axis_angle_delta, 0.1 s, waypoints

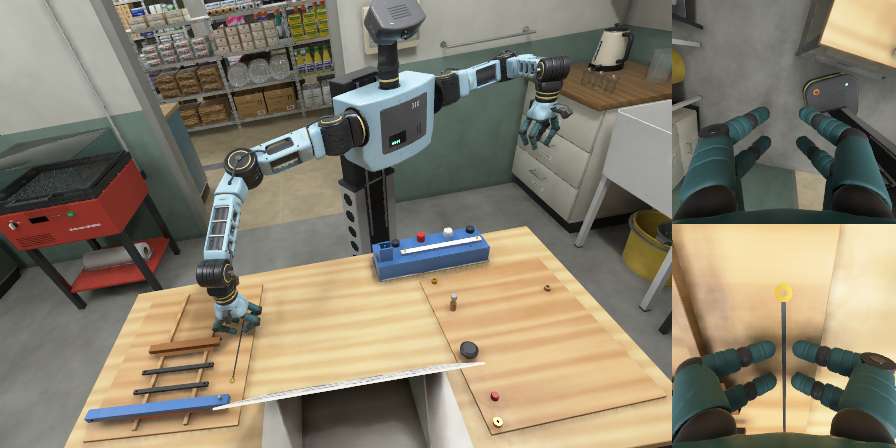R 174 -700 6, 0 0 -100, 53 85 0, 14, tips 19 -15 109, 19 15 109, -19 15 109, -19 -15 109. L 362 339 235, 0 0 -100, -26 -96 0, 29, tips 19 23 131, 19 -23 131, -19 -22 131, -19 22 131. Base. Camera 869 -737 770, -70 40 -60, 58 80 -14

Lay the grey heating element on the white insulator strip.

right position: 0.0 0.0 -0.8; rotation: -0.19 -0.93 -0.31 0.4; gripper: 1.4; thumb: 0.0 0.1 -0.1; index: 0.0 0.0 0.0; middle: 0.0 0.0 0.0; ring: 0.0 0.0 0.0
left position: 0.0 0.0 0.0; index: 0.0 0.0 0.0; middle: 0.0 0.0 0.0; ring: 0.0 -0.1 0.0
base: 0.0 0.0 0.0
